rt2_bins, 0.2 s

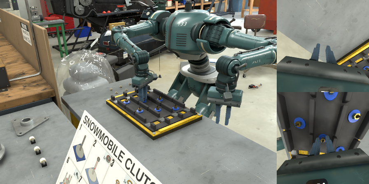R 404 100 48, 0 0 -100, 93 37 0, 19. L 345 539 102, 1 0 -100, 51 -86 0, 21. Base. Camera 1019 1070 585, -48 -78 -40, -84 54 -5

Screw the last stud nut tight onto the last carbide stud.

0 128 128 128 128 128 132 211 128 128 128 128 128 128 207 128 128 128
